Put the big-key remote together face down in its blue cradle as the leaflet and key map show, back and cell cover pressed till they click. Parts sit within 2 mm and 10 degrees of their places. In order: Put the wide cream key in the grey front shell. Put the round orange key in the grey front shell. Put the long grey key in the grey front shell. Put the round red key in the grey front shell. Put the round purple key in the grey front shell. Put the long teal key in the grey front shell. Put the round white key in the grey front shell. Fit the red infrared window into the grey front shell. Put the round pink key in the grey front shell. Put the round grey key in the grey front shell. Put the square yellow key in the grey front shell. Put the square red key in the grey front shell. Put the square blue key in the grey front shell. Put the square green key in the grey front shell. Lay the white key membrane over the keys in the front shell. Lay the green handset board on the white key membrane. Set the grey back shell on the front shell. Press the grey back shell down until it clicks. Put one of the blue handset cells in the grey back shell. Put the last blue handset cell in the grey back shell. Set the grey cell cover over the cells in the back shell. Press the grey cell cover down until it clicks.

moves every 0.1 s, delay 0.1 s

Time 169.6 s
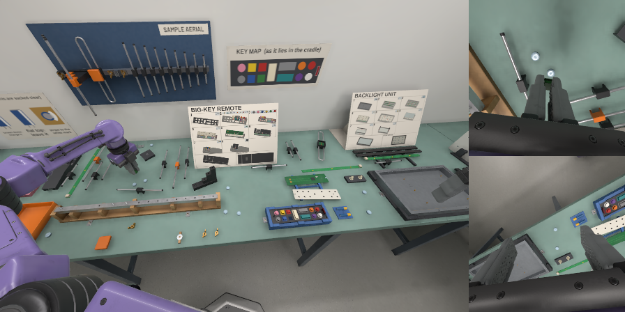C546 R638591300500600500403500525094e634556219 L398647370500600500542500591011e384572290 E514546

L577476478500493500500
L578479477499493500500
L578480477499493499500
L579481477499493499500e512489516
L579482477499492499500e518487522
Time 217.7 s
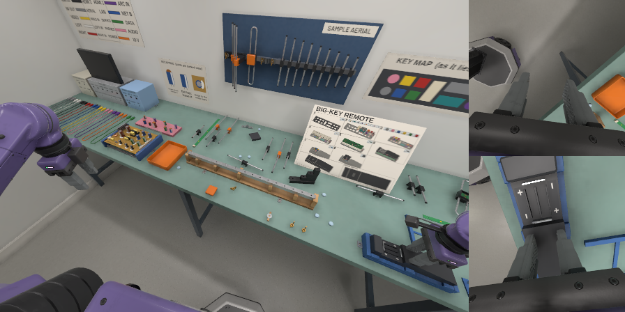C546 R645653288500600500543500590030e636577207 L390610331500600500491500600050e374587256 E514546

R503506499 L502500501
hold
R502506500
R500506501
R499506499
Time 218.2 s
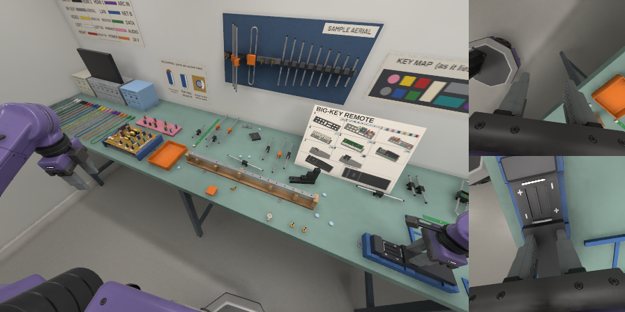C546 R646653288500600500543500590030e636577207 L390610332500600500491500600050e374587256 E514546

L501499500
R500506497
R501506497 L500500500
R501506498
R501506499
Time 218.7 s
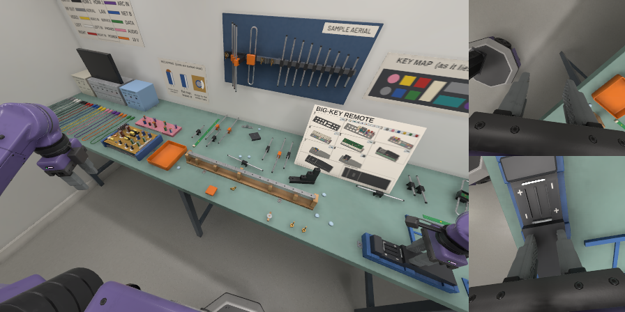C546 R645653288500600500543500590030e636578207 L390610331500600500491500600050e374587256 E514546

R501509499
R501512499
R501517499
R501521499
R501523499
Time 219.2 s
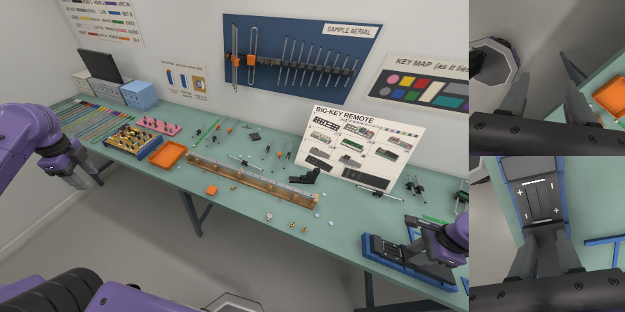C545 R646653288500600500543500590030e637576209 L390610331500600500491500600050e374587256 E514546

R503503502
hold
hold
hold
hold
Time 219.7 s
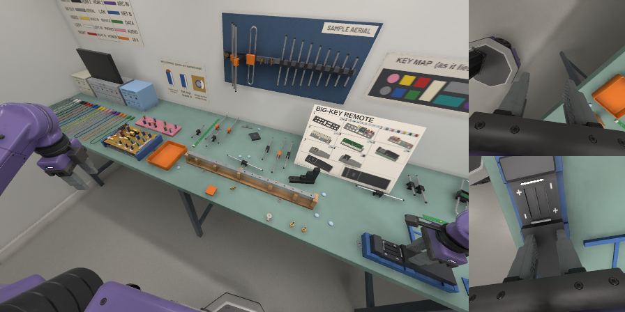C546 R645653288500600500543500590030e636576208 L390609331500600500491500600050e373587256 E514546

R501505500
R501506499
R501506498
R502506498
hold
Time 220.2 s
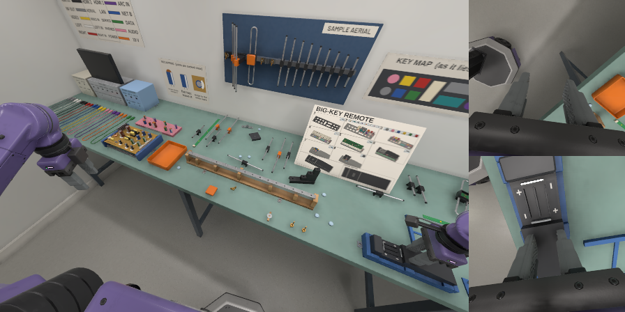C546 R646653288500600500543500590030e636576208 L390610331500600500491500600050e374587256 E514546

R503506499 L502500501
R501506500
R500506500
R499506499
R499506497
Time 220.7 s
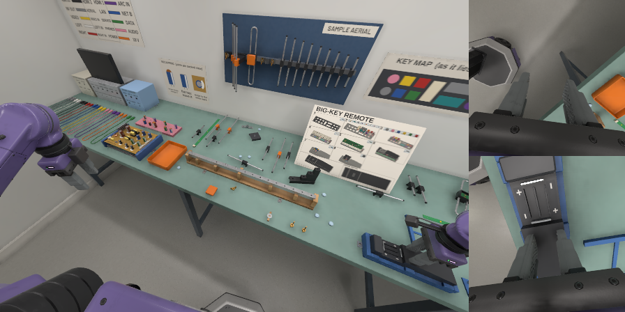C546 R646653288500600500543500590030e636576208 L390610332500600500491500600050e374587256 E514546

L501499500
R501506496
R501506498
R501507499
R501510499 L501500500
